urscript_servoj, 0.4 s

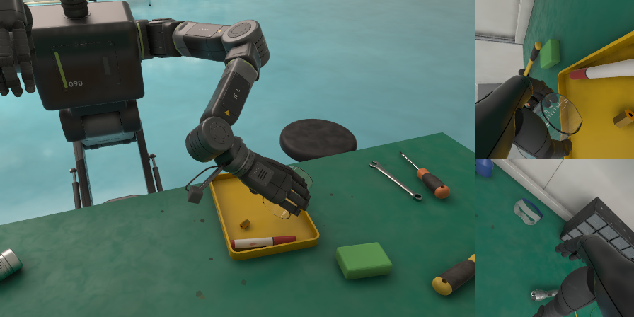R joints 133 23 -80 85 -94 98 -119, 524 -66 363, 0 0 -100, 100 0 0, 96, tips 15 -12 123, 21 106 124, 4 106 125, -13 107 122, -28 104 102. L joints 111 29 -118 72 59 -92 62, 628 351 58, -31 53 -79, -86 -51 0, 62, tips 15 -9 124, 21 -85 125, 4 -86 125, -12 -87 122, -28 -82 109. Torso joints 182. Camera 1157 54 588, -77 28 -57, 34 94 1
servoj([2.3251, 0.4052, -1.3994, 1.4781, -1.6359, 1.7151, -2.0787]) # right
rq_move(0) # right
set_thumb([0.015, -0.012, 0.123]) # right
set_index([0.021, 0.106, 0.124]) # right
set_middle([0.004, 0.106, 0.125]) # right
set_ring([-0.013, 0.107, 0.122]) # right
set_little([-0.028, 0.104, 0.102]) # right
servoj([1.9432, 0.5084, -2.0530, 1.2541, 1.0350, -1.6053, 1.0776]) # left
rq_move(91) # left
set_thumb([0.015, -0.009, 0.124]) # left
set_index([0.021, -0.085, 0.125]) # left
set_middle([0.004, -0.086, 0.125]) # left
set_ring([-0.012, -0.087, 0.122]) # left
set_little([-0.028, -0.082, 0.109]) # left
set_torso([0.182])

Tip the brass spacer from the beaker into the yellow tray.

rq_move(130) # left
set_thumb([0.016, -0.031, 0.122]) # left
set_index([0.021, -0.073, 0.125]) # left
set_middle([0.004, -0.078, 0.124]) # left
set_ring([-0.013, -0.084, 0.121]) # left
